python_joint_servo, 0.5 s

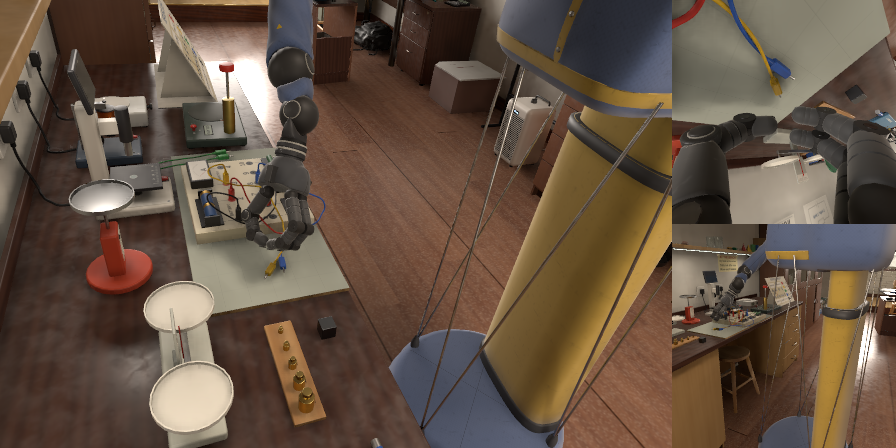R joints 75 37 -123 111 -11 -25 13, 638 10 834, 29 54 -79, -65 71 25, 15, tips 0 -19 159, 15 18 160, -15 18 160. Torso joints 892. Base. Camera 733 730 1431, -24 -77 -59, -97 23 9
arm.servo_j([1.309, 0.639, -2.155, 1.941, -0.196, -0.433, 0.230])
arm.gripper.move(0.015)
arm.move_thumb(0.000, -0.019, 0.159)
arm.move_index(0.015, 0.018, 0.160)
arm.move_middle(-0.015, 0.018, 0.160)
torso.move(0.892)
base.move(0.000, 0.000, 0.000)

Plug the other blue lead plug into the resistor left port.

arm.servo_j([1.237, 0.620, -2.151, 1.884, -0.140, -0.474, 0.284])
arm.move_middle(-0.015, 0.018, 0.161)
